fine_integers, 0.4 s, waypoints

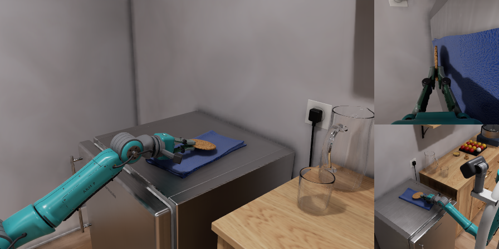R 978 7 38, 97 1 -24, -24 -1 -97, 5. Camera 398 -729 482, 57 74 -37, 79 -61 0
97837,745,3848,-13966,13758,-10760,500

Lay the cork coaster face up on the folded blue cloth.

97841,946,2940,-13963,13749,-10744,0
